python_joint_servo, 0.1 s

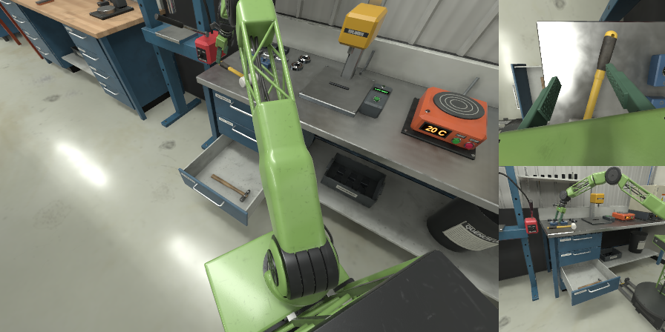R joints 13 55 61 15 47 -65, 1140 -203 702, 34 11 -93, 66 -73 16, 81. Torso joints 653. Base. Camera 7 163 1256, 54 -26 -80, -43 -90 0
arm.servo_j([0.227, 0.953, 1.067, 0.256, 0.818, -1.132])
arm.gripper.move(0.081)
torso.move(0.653)
base.move(0.000, 0.000, 0.000)

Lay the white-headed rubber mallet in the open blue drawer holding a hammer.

arm.servo_j([0.237, 0.986, 1.008, 0.255, 0.833, -0.979])
arm.gripper.move(0.066)
